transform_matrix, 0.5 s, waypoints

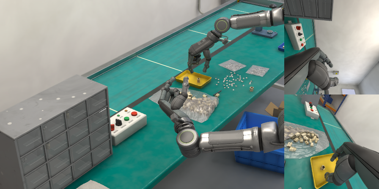R 510 -668 67, 0 0 -100, 99 11 0, 27, tips 18 25 148, 18 87 149, 7 52 89, -12 48 79, -25 46 71. L 657 -96 315, -35 -73 59, -74 60 30, 24, tips 18 -27 148, 18 -84 149, 7 -52 89, -12 -48 79, -25 -46 71. Camera 778 1273 1050, 0 -87 -50, -100 1 -3
right matrix: -0.109 0.994 -0.001 0.510 0.994 0.109 0.000 -0.668 0.000 -0.001 -1.000 0.067; gripper: 0.027; thumb: 0.018 0.025 0.148; index: 0.018 0.087 0.149; middle: 0.007 0.052 0.089; ring: -0.012 0.048 0.079; little: -0.025 0.046 0.071
left matrix: 0.568 -0.744 -0.351 0.657 0.334 0.599 -0.728 -0.096 0.752 0.296 0.589 0.315; gripper: 0.024; thumb: 0.018 -0.027 0.148; index: 0.018 -0.084 0.149; middle: 0.007 -0.052 0.089; ring: -0.012 -0.048 0.079; little: -0.025 -0.046 0.071

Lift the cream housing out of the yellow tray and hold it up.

right matrix: -0.109 0.994 -0.001 0.511 0.994 0.109 -0.003 -0.668 -0.002 -0.001 -1.000 0.062; thumb: 0.018 0.024 0.148; ring: -0.012 0.048 0.080
left matrix: 0.591 -0.735 -0.331 0.655 0.379 0.616 -0.690 -0.107 0.712 0.283 0.643 0.317; thumb: 0.018 -0.026 0.148; index: 0.017 -0.085 0.149
